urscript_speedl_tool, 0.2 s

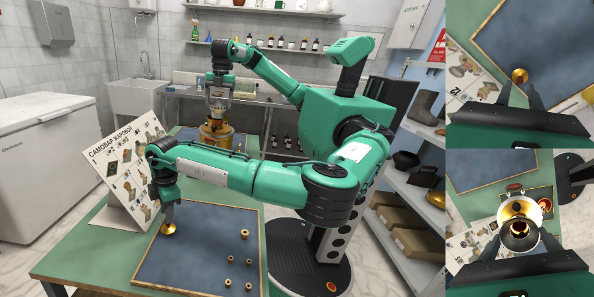R -1 218 852, 0 100 0, 97 0 -23, 83. L -131 460 466, -1 100 0, 53 0 -85, 34. Base. Camera 541, 3 44 90, 100 -8 0

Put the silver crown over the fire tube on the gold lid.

speedl(in_tool([0.007, -0.002, -0.001, 0.00, 0.00, 0.00]), a=5) # right
rq_move(85) # right
speedl(in_tool([0.000, -0.001, -0.005, 0.00, 0.00, 0.00]), a=5) # left
rq_move(175) # left
set_base([0.000, 0.000, 0.00])
